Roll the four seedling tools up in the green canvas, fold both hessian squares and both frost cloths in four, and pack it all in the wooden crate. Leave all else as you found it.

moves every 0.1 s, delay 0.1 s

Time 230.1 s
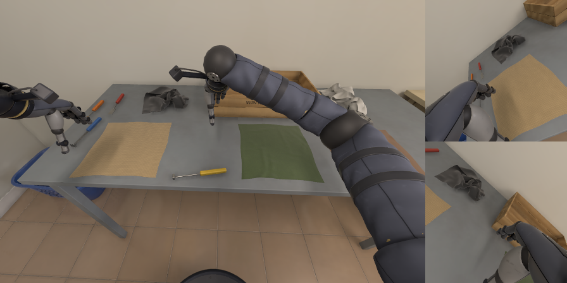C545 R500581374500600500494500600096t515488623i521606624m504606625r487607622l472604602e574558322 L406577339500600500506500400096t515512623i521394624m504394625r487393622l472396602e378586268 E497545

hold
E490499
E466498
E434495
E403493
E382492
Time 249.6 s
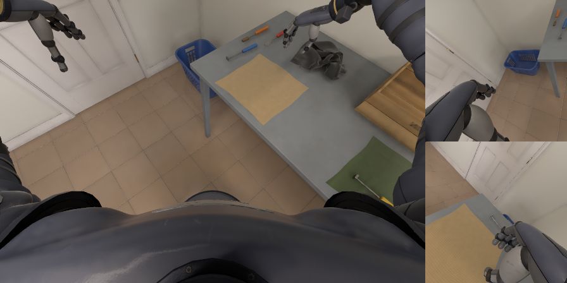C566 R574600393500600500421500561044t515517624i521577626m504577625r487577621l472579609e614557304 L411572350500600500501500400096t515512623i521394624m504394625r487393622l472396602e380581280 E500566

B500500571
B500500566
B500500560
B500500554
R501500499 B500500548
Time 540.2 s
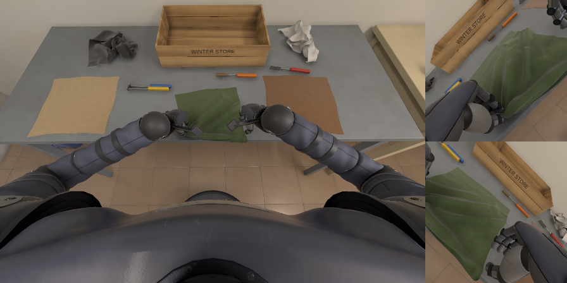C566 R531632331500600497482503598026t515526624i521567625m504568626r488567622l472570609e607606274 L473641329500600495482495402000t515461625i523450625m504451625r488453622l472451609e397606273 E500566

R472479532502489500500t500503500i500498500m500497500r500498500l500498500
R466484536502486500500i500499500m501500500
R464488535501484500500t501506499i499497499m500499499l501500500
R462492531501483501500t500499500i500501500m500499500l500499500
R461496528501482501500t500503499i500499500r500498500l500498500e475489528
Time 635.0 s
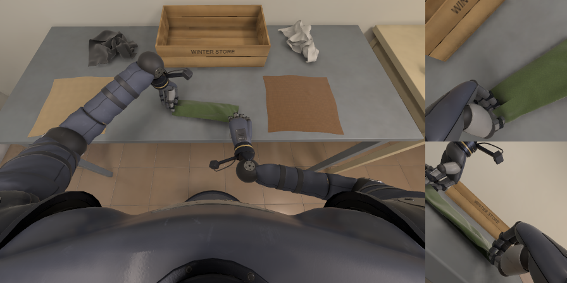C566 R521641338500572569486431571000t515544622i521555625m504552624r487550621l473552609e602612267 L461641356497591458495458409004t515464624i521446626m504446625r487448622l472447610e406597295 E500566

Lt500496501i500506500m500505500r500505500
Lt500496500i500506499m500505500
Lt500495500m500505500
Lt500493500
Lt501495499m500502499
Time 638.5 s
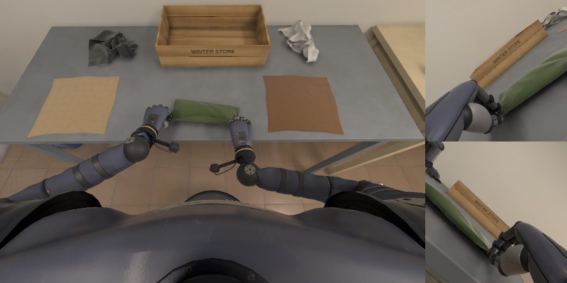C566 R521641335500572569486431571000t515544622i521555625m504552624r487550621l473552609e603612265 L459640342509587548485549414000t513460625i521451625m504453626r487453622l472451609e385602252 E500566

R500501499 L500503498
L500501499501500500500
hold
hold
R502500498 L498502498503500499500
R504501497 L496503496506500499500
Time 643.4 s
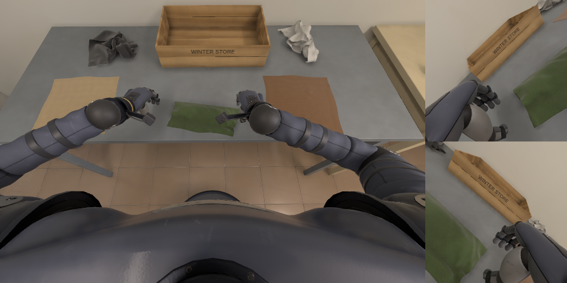C566 R525627343500598519496481598054t514512624i521582625m504582625r487582621l473584609e601603287 L445628345505598520478521405039t515480624i521426626m504426626r487425622l473424610e373582262 E500566

R479500509495504500500t501496500i500503500m500503500r500503500l500503500 L493500504500502500500
R478501509495504500500t500493500i500506500m500506500r500506500l501502500 L492500505500502500500
R476503510496504501500t500497500i500503500m500503500r500502500l500502500 L491500505500503500500
R474506510495504501500t500493500i500507500m500507500r500507500l500506498e470503515 L490501506501505500500
R473509510495504500500t500497500i500503500m500503500r500503500l500504499e469502515 L489501507502506499500
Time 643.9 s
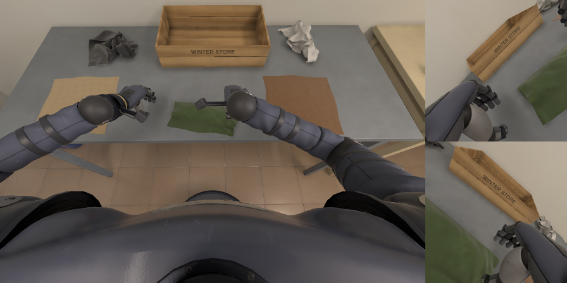C566 R514628348500599511503489599067t515505624i521588625m504588625r487589621l473589609e588605294 L442628347505598520474521406039t515480624i521426626m504426626r487425622l473424610e372579262 E500566

R474510510495504500500t500493500i500506500m500507500r500507500l500506497 L489502507501506499500
R476510509495504500500t500497500i500503500m500503500r500503500l499504499 L490502506501505499500
R481508507496503500500t500495500i500505500m500505500r500505500l499505498 L493501505502504499500
R486506505498502501500 L494500504502503500500
R493503503499501501500
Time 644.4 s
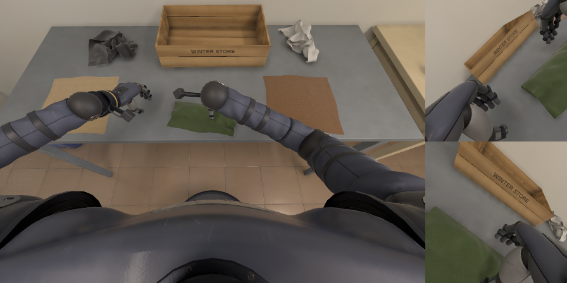C566 R500634353501600500510499599084t515497624i522596625m504596625r487597622l472598606e570606300 L436629351509597522464524410039t515480624i521426626m504426626r487425622l473424610e369573260 E500566

L500500500500501500500
hold
L500500500
Rt500501500
R500504500
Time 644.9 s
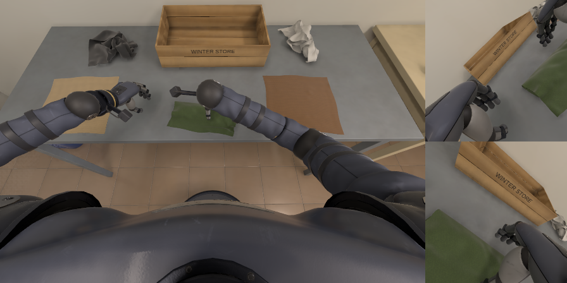C566 R499634353500600500511500599086t515496624i522597625m504597625r487598622l472598606e569606300 L435629352509597523463524410039t515480624i521426626m504426626r487425622l473424610e369573260 E500566

R500508499t500502500i499499500r500499500l501499501
R500512499t500501500m500499500
R501515500t500502500i500499500r500498500
R501515499499500500500t500501500i500499500m500498500
R500513499i500499500
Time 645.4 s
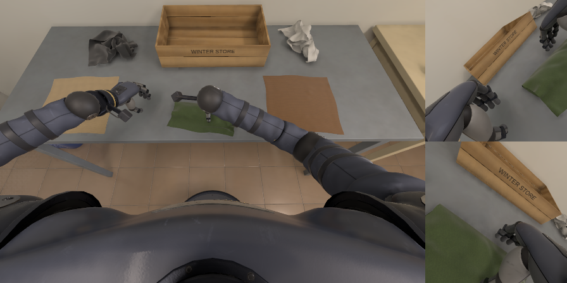C566 R499641353500600499511501599082t515499624i521596625m504596625r487596622l473597606e570608298 L435629352509597522463524410039t515480624i521426626m504426626r487425622l473424610e369573260 E500566

R500510499
R500506499l500499500
R500503500
R500501500
hold
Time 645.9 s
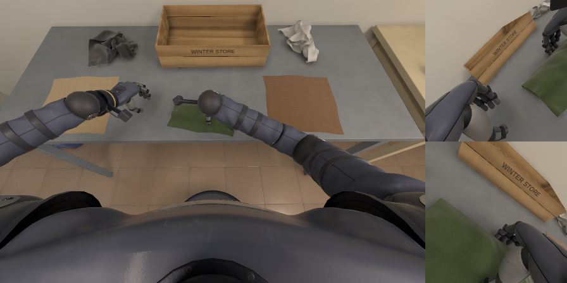C566 R498644353500600499511501599081t515499624i521596625m504595625r487596622l473596606e570609297 L435629352509597522463524410039t515480624i521426626m504426626r487425622l473424610e369573260 E500566

hold
Rt500505500i500495500m500496500r500496500l500488503
Rt500513500i500488500m500488500r500488500l500486503
Rt500513500i500488500m500488500r500488500l500489502
Rt500512500i500488500m500488500r500488500l500494501
Rt500502500i500498500m500499500r500494500l500499500
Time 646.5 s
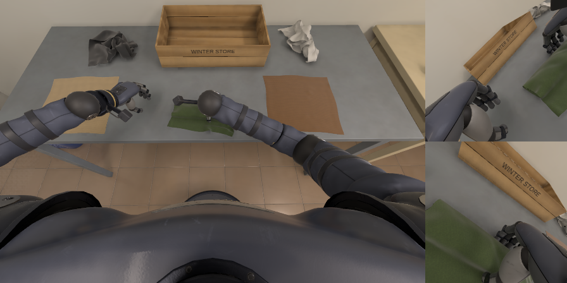C566 R499644353500600499511501599060t515509624i521584625m504584625r487583622l472581609e570609297 L435629352509597522463524410039t515480624i521426626m504426626r487425622l473424610e369573260 E500566

Rt500506500i500497500m500499500
Rr501499500
Rt500507500
Rl500499500
Rt500507500r500499500
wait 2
R500498500 L500500500
R500496500 L500501501
R500493501e501496504 L499502502500501500500
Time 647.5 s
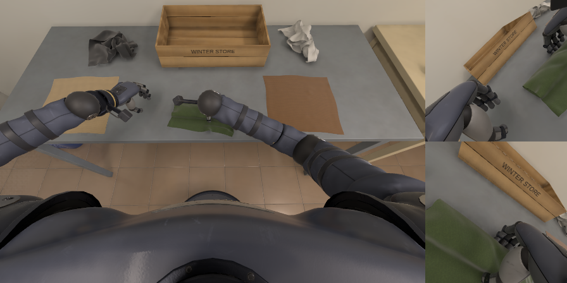C566 R499644353500600499511501599060t515509625i521584625m504584626r488582622l472581609e570609297 L435629352509597522463524410039t515480624i521426626m504426626r487425622l473424610e369573260 E500566

R500491501e501495505 L498502503
R500491501501500500500 L497502505500502500500
R500491502 L498502506500503500500
R500490504501500500500 L497502508500503500500
R500490505502499500500 L497503509500504500500
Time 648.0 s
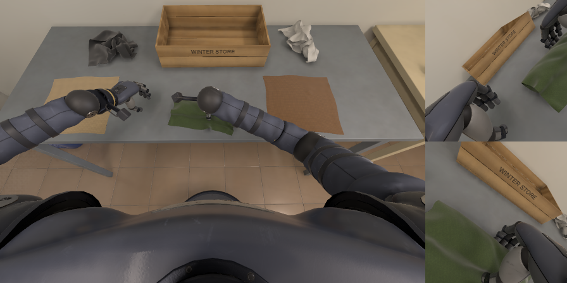C566 R498639354500600500511500599060t515509625i521584625m504584626r488582622l472581609e570607299 L434630354510597522460524412039t515480624i521426626m504426626r487425622l473424610e369573262 E500566

R500490507503498499500 L497503511500506500500
R501490510504498499500 L497503513500507500500
R500491511504498500500 L496502514500507500500
R500492511504498500500 L497502514500507500500
R501493509504498500500 L497502511500505500500
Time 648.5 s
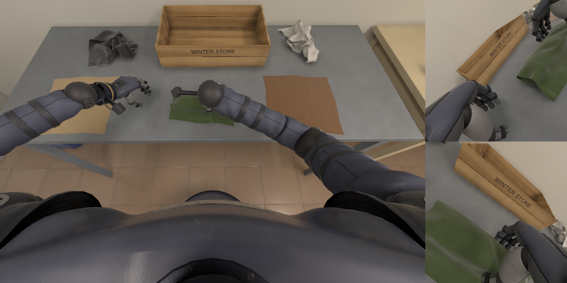C566 R498634359500600507507493600060t515509625i521584625m504584626r488582622l472581609e570605301 L432632361513597520449524417039t515480624i521426626m504426626r487425622l473424610e371572268 E500566

R501495507503499500500 L498501508501504500500
R500497503502499500500 L499501504
L500500501
hold
hold
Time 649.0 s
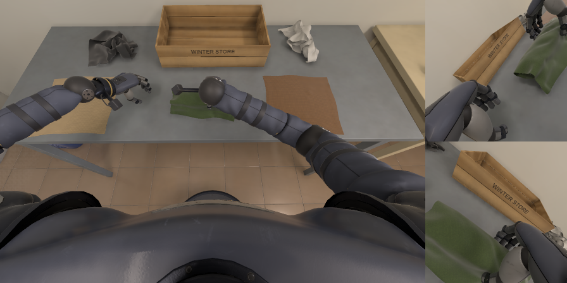C566 R499632361500599510505490599060t515509625i521584625m504584626r488582622l472581609e571604302 L432632364514597520445524420039t515480624i521426626m504426626r487425622l473424610e371572270 E500566

R500497504503500500500 L500500503499501500500
R500494509507500500500 L499500506499502500500
R500491514511499499500 L499500509499504501500e503498509
R499490517513498499500 L498500511499505501500
R499490518514498500500 L499499512499504501500
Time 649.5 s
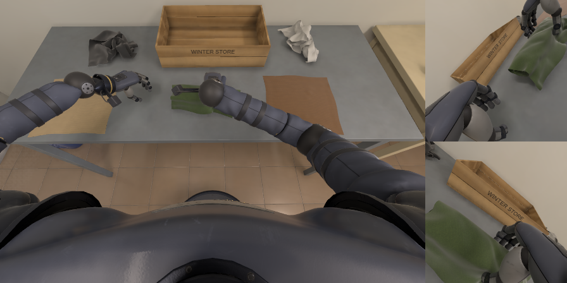C566 R498630367501597523504477597058t515510625i521583625m504584626r488582622l472581609e571604302 L431633367514597518442523422039t515480624i521426626m504426626r487425622l473424610e372573272 E500566

R500493518514498500500t500505500i500496500m500497500l500498500e505497503 L499500512499504501500
R500494518514498499500t500504500m500496500r500499500l500497500 L498499512500505501500
R501496512510499500500t500501500i500496500m500495500r500496500l500499500 L499500508
Rt500502500i500498500m500499500r500493500l500497500
Rt500506499i500497499m500499499r500497500l500501500
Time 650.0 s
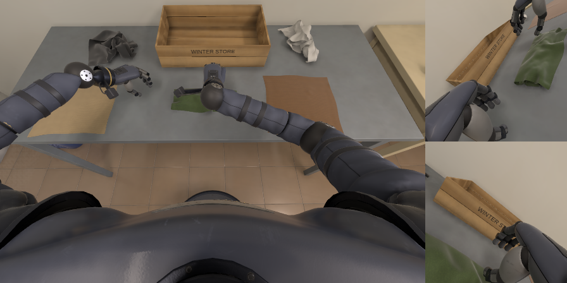C566 R498626376500590544501456590046t516517625i521577625m504579626r488579622l472579609e573602303 L431633372514598516436521426039t515480624i521426626m504426626r487425622l473424610e375574277 E500566

Rt499498500i500501500m500499500r500501500l500503500
R501500499498500500500t499495500i500503500m501500500r500504500l500504500
R502500497496500500500t500496500i500501500m500499500r500501500l500501500
R504499494494500500500t500494500i500505500m500504500r500505500l500504500
R505499492492501500500t500499500i500501500m500501500r500501500l500502500
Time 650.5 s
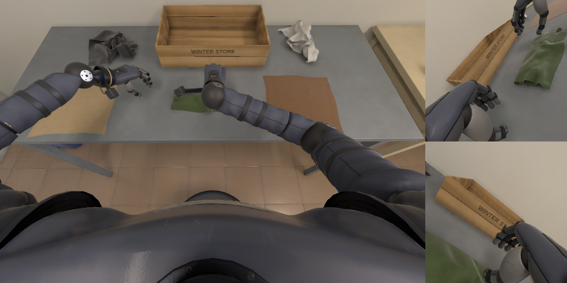C566 R499626374500592540501460592047t515516624i521578625m504578625r488579622l472581609e574602303 L431633372514598516436521426039t515480624i521426626m504426626r487425622l473424610e375574277 E500566

R506499491490501500500t500493500i500507500m500507500r500507500l501505500
R506499491489500500500t500499500i500501500m500502500r500501500l500504500
R506500491490501500500t500492500i500508500m500508500r500508500l501504500
R506500491490501500500t500497500i500500501m500502500r500501500l500504500
R506500491489500500500t500492500i500507500m500507500r500508500l500506499
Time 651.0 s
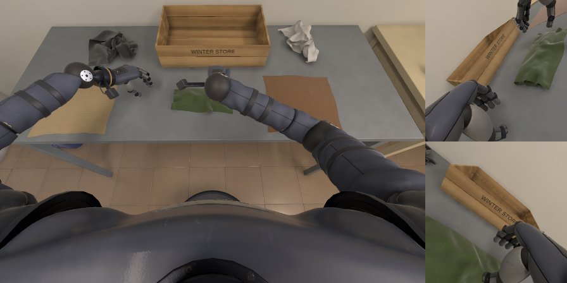C566 R502626368501598520503480598064t515507624i521586626m504587625r488587622l473589609e575601303 L431633372514598516436521426039t515480624i521426626m504426626r487425622l473424610e375574277 E500566

R506500492490501501500t500497500i500502500m500501500r500501500l500501500
R505500492491501500500t500492500i500509500m500508500r500508500l500505498
R505500492491500500500t500497500i500503500m500501500r500501499l500502499
R504500494492500500500t500494500i500506500m500506500r500507499l500506498e502496503
R503500495494501500500m500504500
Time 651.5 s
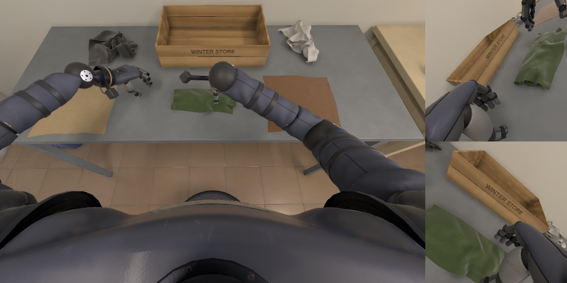C566 R505626364500600504503496600077t515500624i521593626m504592625r487592622l473594607e575601304 L431633372514598516436521426039t515480624i521426626m504426626r487425622l473424610e375574277 E500566

R502500497r500504500
R501500499499500500500
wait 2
Ri500501500m500499500r500499500l499500500
R499501499t500502500r500498500
R497503497501500500500t500505501i500498500r500495500l500498501
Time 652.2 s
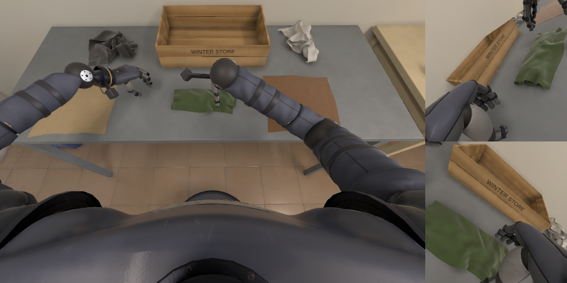C566 R506626362500600500504500600085t515497624i521598626m504596625r487597621l473595607e575600305 L431633372514598516436521426039t515480624i521426626m504426626r487425622l473424610e375574277 E500566

R496506495502499500500t500504500i500496500m500495500r500495500l500498501
R495507494502499500500t500503500i500493500r500494500l500496502
R495507494502499500500i500497500m500495500r500495500
R495507494502499500500t500506500i500494500m500495500r500495500l500496501
R495507494502500500500t500509500i500497500m500495500r500495500l500495500
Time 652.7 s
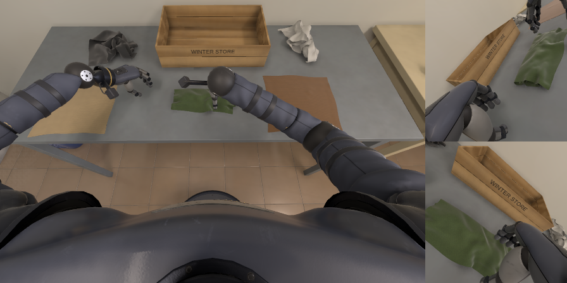C566 R503630360500600503503497600073t515502625i521591626m504590625r487589621l472590609e575603302 L431633372514598516436521426039t515480624i521426626m504426626r487425622l473424610e375574277 E500566

R495507494502500500500t500510500i500494500m500495500r500495500l500495500
R495507494502499500500t500502500i500491500m500495500r500495500l500495500
R495507494502499500500t500505500i500490500m500495500r500495500l500495500
R495507495502499500500t500502500i500496500m500495500r500495500l500495500
R495507494502499500500t500506500i500495500m500495500r500495500l500495500
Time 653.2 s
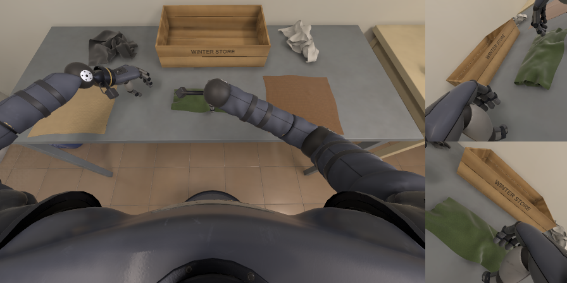C566 R501633357500600507502493600055t515511625i521580626m504583625r488581621l473582609e574605301 L431633373514598516436521426039t515480624i521426626m504426626r487425622l473424610e375574277 E500566

R496506494502500500500t500508500i500494500m500495500r500495500l500495500
R496505495502500500500t500504500m500495500r500495500l500495500
R497504497t500504500i500496500m500495500r500495500
R498504498m500499500r500497500
R499502499t500507499i500495499m500499500
